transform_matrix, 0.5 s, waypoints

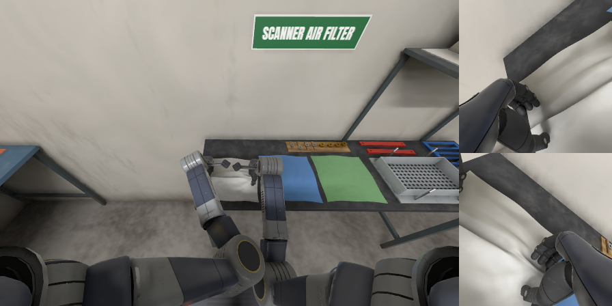R 513 -103 18, -8 5 -100, 100 -1 -8, 45, tips 15 17 124, 21 77 125, 4 77 125, -13 78 122, -28 80 109. L 529 90 19, -8 -5 -100, -100 1 8, 47, tips 15 -16 124, 21 -77 125, 4 -79 126, -12 -77 122, -28 -80 109. Base. Head 0 49. Camera 112 0 649, 66 0 -75, 0 -100 0
right matrix: 0.017 0.996 -0.082 0.513 0.998 -0.013 0.054 -0.103 0.053 -0.083 -0.995 0.018; gripper: 0.045; thumb: 0.015 0.017 0.124; index: 0.021 0.077 0.125; middle: 0.004 0.077 0.125; ring: -0.013 0.078 0.122; little: -0.028 0.080 0.109
left matrix: -0.007 -0.997 -0.076 0.529 -0.999 0.010 -0.046 0.090 0.047 0.075 -0.996 0.019; gripper: 0.047; thumb: 0.015 -0.016 0.124; index: 0.021 -0.077 0.125; middle: 0.004 -0.079 0.126; ring: -0.012 -0.077 0.122; little: -0.028 -0.080 0.109
base: 0.000 0.000 0.000
head: 0.001 0.850

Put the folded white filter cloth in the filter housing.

right matrix: 0.018 0.996 -0.090 0.502 0.998 -0.013 0.056 -0.103 0.055 -0.091 -0.994 0.015; gripper: 0.043; middle: 0.004 0.074 0.125; little: -0.028 0.079 0.109
left matrix: -0.005 -0.996 -0.089 0.517 -0.999 0.009 -0.049 0.090 0.050 0.088 -0.995 0.016; gripper: 0.043; thumb: 0.015 -0.017 0.124; index: 0.021 -0.078 0.125; middle: 0.004 -0.074 0.125
